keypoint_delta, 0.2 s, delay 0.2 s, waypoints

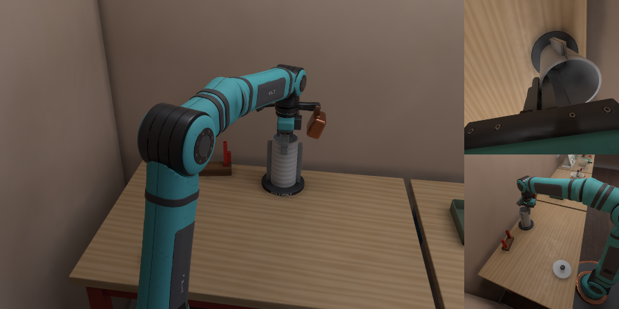R 153 729 1249, 0 100 -1, 15 1 99, 4. Camera 883, 0 51 86, 100 1 0

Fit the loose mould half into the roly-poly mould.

R500501501496500475504501526
